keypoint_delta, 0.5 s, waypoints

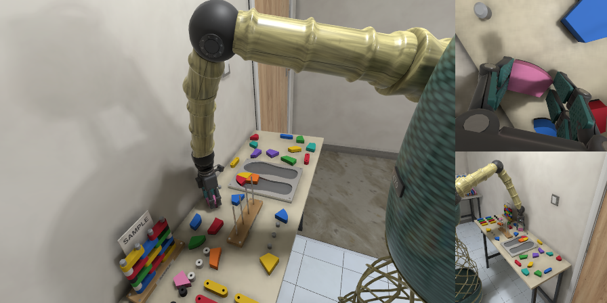R -153 697 737, 0 100 1, 43 1 -90, 61. Base. Camera 730, -7 53 84, 99 12 0

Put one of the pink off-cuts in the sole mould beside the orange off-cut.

R517458508520499502480499498 B500500500
